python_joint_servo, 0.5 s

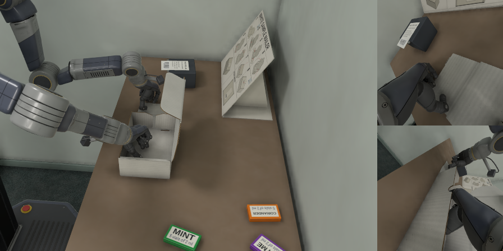R joints 19 79 -134 79 -7 -4 59, 500 3 17, 43 3 -90, 1 100 4, 48, tips 13 17 124, 21 79 124, 6 83 125, -10 41 65, -21 39 58. L joints -16 18 22 81 -30 -83 60, 488 278 2, -7 -16 -99, -41 -90 17, 30, tips 16 -17 107, 16 -80 108, 6 -43 75, -10 -40 66, -21 -39 60. Torso joints 640. Base. Camera 667 -943 895, -1 78 -62, 100 5 4
right.servo_j([0.336, 1.373, -2.331, 1.373, -0.117, -0.063, 1.028])
right.gripper.move(0.048)
right.move_thumb(0.013, 0.017, 0.124)
right.move_index(0.021, 0.079, 0.124)
right.move_middle(0.006, 0.083, 0.125)
right.move_ring(-0.010, 0.041, 0.065)
right.move_little(-0.021, 0.039, 0.058)
left.servo_j([-0.279, 0.308, 0.381, 1.406, -0.520, -1.446, 1.043])
left.gripper.move(0.030)
left.move_thumb(0.016, -0.017, 0.107)
left.move_index(0.016, -0.080, 0.108)
left.move_middle(0.006, -0.043, 0.075)
left.move_ring(-0.010, -0.040, 0.066)
left.move_little(-0.021, -0.039, 0.060)
torso.move(0.640)
base.move(0.000, 0.000, 0.000)

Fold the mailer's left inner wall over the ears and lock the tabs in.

right.servo_j([0.316, 1.353, -2.350, 1.336, -0.116, -0.059, 1.027])
right.gripper.move(0.056)
right.move_thumb(0.015, 0.012, 0.124)
right.move_index(0.024, 0.082, 0.125)
right.move_middle(0.006, 0.082, 0.125)
right.move_little(-0.021, 0.040, 0.058)
left.servo_j([-0.286, 0.314, 0.377, 1.400, -0.520, -1.452, 1.048])
left.gripper.move(0.016)
left.move_index(0.017, -0.071, 0.106)
left.move_middle(0.006, -0.043, 0.074)
torso.move(0.639)
